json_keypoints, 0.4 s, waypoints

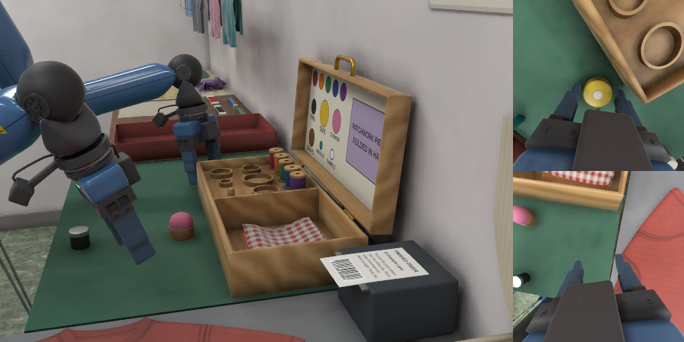R 413 -333 853, 32 12 -94, 34 -94 0, 60. L 557 137 784, 12 -12 -98, -71 -71 0, 64. Base. Camera 453 -1056 1177, 17 94 -31, 98 -19 -3
{"right": {"points": [374.6, -346.9, 965.7, 399.6, -295.0, 853.1, 427.0, -370.4, 853.0]}, "left": {"points": [542.7, 152.1, 902.2, 527.8, 107.6, 784.0, 587.1, 167.1, 784.0]}, "base": [0.0, 0.0, 0.000]}

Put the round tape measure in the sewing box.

{"right": {"points": [374.9, -346.2, 965.9, 399.6, -295.1, 852.8, 427.0, -370.6, 853.2]}, "left": {"points": [542.7, 152.3, 902.6, 541.8, 121.9, 784.4, 573.2, 152.8, 784.4]}, "base": [0.2, -0.4, 0.000]}
